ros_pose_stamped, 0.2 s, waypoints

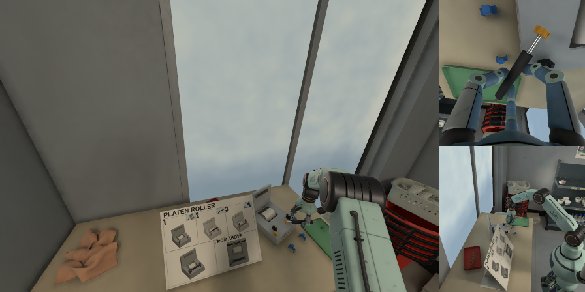R 506 -369 936, 0 -1 -100, 95 -32 1, 33, tips 0 -15 148, 25 13 147, -27 13 148. Base. Camera 58 187 1609, 89 -23 -39, -25 -97 0
pose: {position: {x: 0.5059, y: -0.3694, z: 0.9362}, orientation: {x: 0.811, y: 0.585, z: -0.001, w: 0.005}}
gripper: {position: 0.0333}
thumb: {thumb_x: 0.0000, thumb_y: -0.0154, thumb_z: 0.1478}
index: {index_x: 0.0252, index_y: 0.0133, index_z: 0.1472}
middle: {middle_x: -0.0271, middle_y: 0.0131, middle_z: 0.1478}
base: {forward: 0.0000, left: 0.0000, turn_left: 0.000}

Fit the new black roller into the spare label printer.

pose: {position: {x: 0.5203, y: -0.3368, z: 0.9422}, orientation: {x: 0.736, y: 0.676, z: 0.000, w: -0.001}}
gripper: {position: 0.0180}
thumb: {thumb_x: 0.0000, thumb_y: -0.0102, thumb_z: 0.1458}
index: {index_x: 0.0255, index_y: 0.0100, index_z: 0.1468}
middle: {middle_x: -0.0274, middle_y: 0.0101, middle_z: 0.1474}
base: {forward: 0.0002, left: -0.0004, turn_left: 0.000}
